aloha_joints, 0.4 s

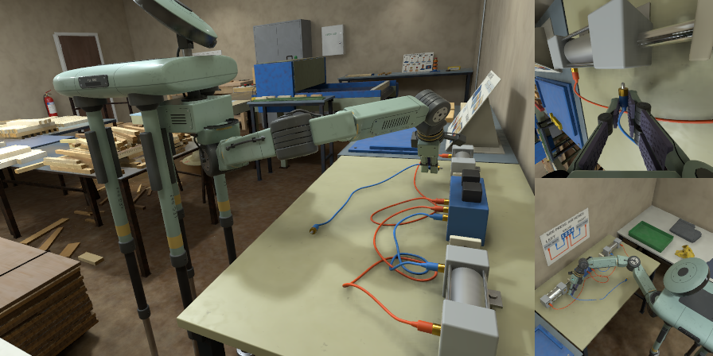R joints 31 107 -91 80 -48 64 47, 808 246 907, 2 60 -80, -6 -80 -60, 12. Torso joints 562. Base. Camera 838 -840 1255, -45 83 -33, 89 45 -9
[0.544, 1.862, -1.593, 1.392, -0.846, 1.119, 0.816, 0.10, 0.562, 0.000, 0.000, 0.000]

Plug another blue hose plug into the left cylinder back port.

[0.540, 1.854, -1.600, 1.382, -0.856, 1.111, 0.805, 0.00, 0.562, 0.000, 0.000, 0.000]
